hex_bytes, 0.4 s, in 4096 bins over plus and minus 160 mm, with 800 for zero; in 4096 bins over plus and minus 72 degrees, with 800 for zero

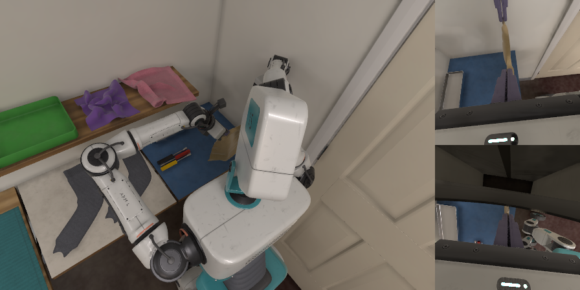R 280 754 811, 1 100 7, 62 5 -78, 2. L 124 756 687, 50 74 44, 65 2 -76, 2. Base. Camera 1020, 9 77 63, 99 -12 0

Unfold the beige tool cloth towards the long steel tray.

7FE9D38147377FB7F5F727E19E38157BF8037C3FFF800800800
